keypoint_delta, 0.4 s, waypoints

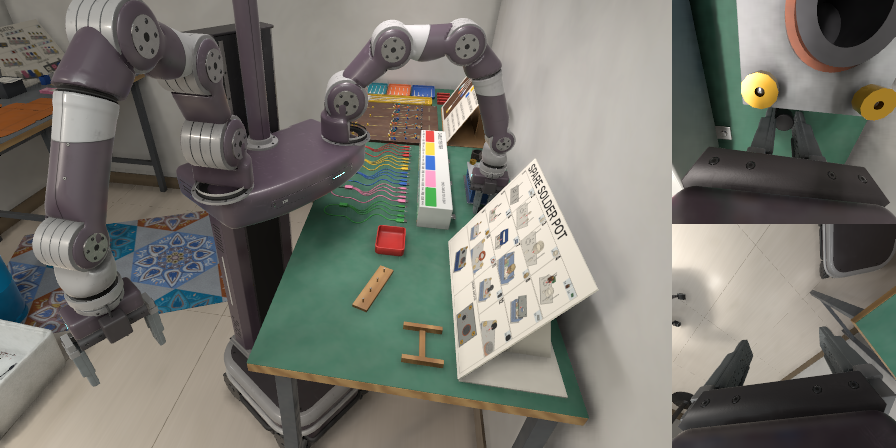R -329 542 402, 0 100 0, 70 0 71, 94. L 431 667 1002, 0 100 0, 97 0 -25, 25. Base. Camera 1482, 0 58 81, 100 0 0

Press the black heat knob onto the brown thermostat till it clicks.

R500500500500500500500500500 L499478500477500506525500494 B500500500
